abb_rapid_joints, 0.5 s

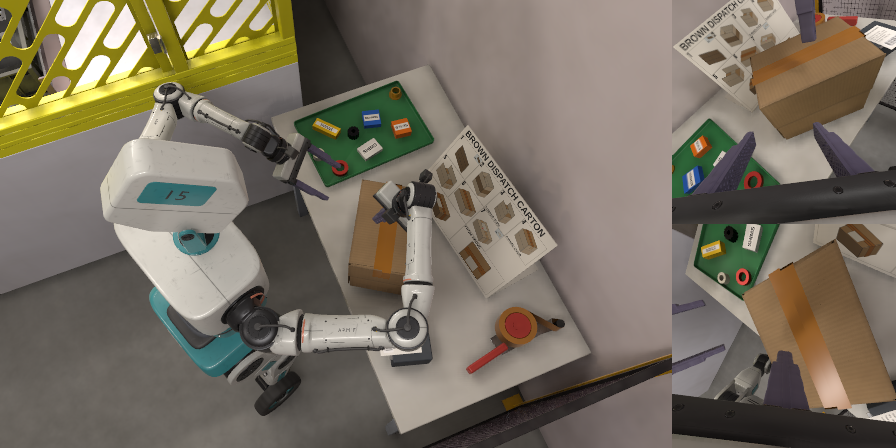R joints 98 47 -89 91 -66 86 39, 477 -168 255, -10 35 -93, 8 -93 -36, 0. L joints 66 45 -70 126 58 -60 14, 464 18 219, 44 -57 -70, -87 -46 -18, 89. Torso joints 385. Base. Camera 1 -552 1664, 25 29 -92, 75 -67 -1
T_ROB_R: MoveAbsJ [98.0,46.6,-89.3,90.8,-66.0,85.9,39.1], vmax, fine, tool0;
T_ROB_R: g_MoveTo 0.0;
T_ROB_L: MoveAbsJ [66.2,45.1,-70.0,126.3,57.6,-60.3,14.0], vmax, fine, tool0;
T_ROB_L: g_MoveTo 89.1;
Set_torso [384.9];
Set_base [0.0,0.0,0.0];

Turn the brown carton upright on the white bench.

T_ROB_R: MoveAbsJ [96.4,50.4,-91.0,81.5,-62.5,82.6,45.6], vmax, fine, tool0;
T_ROB_L: MoveAbsJ [55.9,43.2,-71.5,130.9,38.4,-54.4,27.5], vmax, fine, tool0;
T_ROB_L: g_MoveTo 97.1;
